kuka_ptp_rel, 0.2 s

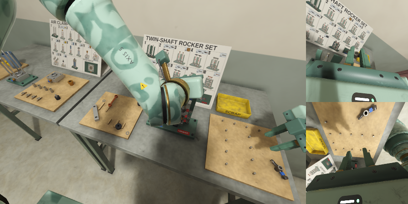R joints 55 63 -43 117 119 -111 -19, 436 -282 140, 10 24 -96, -98 -17 -14, 34. L joints 136 5 -132 128 53 -88 7, 508 6 269, 93 -22 -30, -9 -92 37, 17. Torso joints 336. Base. Camera 144 21 523, 66 19 -72, 27 -96 0

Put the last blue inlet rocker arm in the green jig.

R: PTP_REL {A1 -3.64, A2 2.19, A3 -1.16, A4 -1.83, A5 -3.14, A6 -2.38, A7 -9.00}
L: PTP_REL {A1 3.75, A2 -5.38, A3 -0.94, A4 -1.82, A5 8.35, A6 1.21, A7 -11.22}
L: GRIP(9.7)
